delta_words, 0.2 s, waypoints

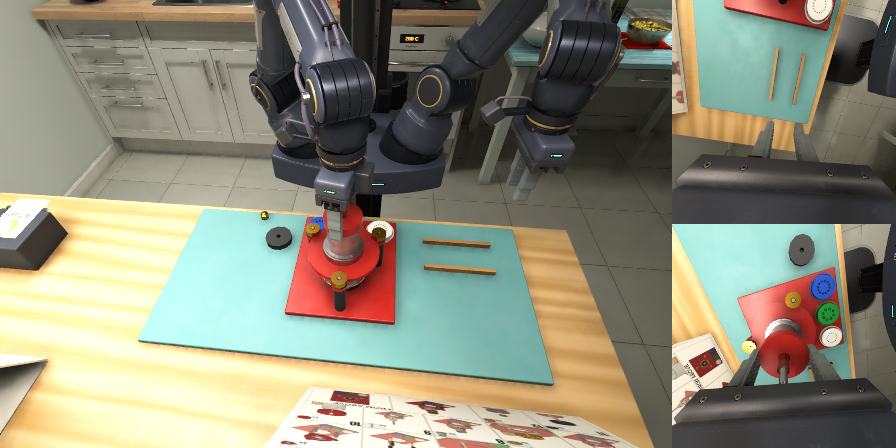R 0 446 429, 0 100 0, 31 0 95, 65. L 297 424 473, 0 100 0, 3 0 100, 28. Base. Camera 1495, -2 73 68, 100 3 0

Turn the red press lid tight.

R up 1 cw 24 open 11 B500500500
